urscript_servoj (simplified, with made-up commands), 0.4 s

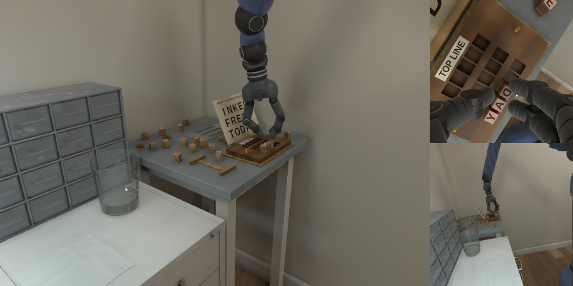R joints 10 127 -98 106 -17 19 -70, -63 -928 75, -22 1 -98, -84 51 19, 17, tips 0 -20 177, 15 19 178, -15 20 178. Torso joints 677. Base. Camera 445 -89 409, -34 -87 -36, -93 37 -1
servoj([0.1809, 2.2196, -1.7107, 1.8431, -0.3039, 0.3318, -1.2216])
rq_move(227)
set_thumb([0.000, -0.020, 0.177])
set_index([0.015, 0.019, 0.178])
set_middle([-0.015, 0.020, 0.178])
set_torso([0.677])
set_base([0.000, 0.000, 0.0000])

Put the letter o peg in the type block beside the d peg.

servoj([0.1093, 2.2168, -1.4900, 1.8354, -0.4090, 0.3414, -1.1856])
rq_move(226)
set_thumb([0.000, -0.021, 0.177])
set_middle([-0.015, 0.019, 0.178])
set_base([0.000, 0.000, 0.0001])
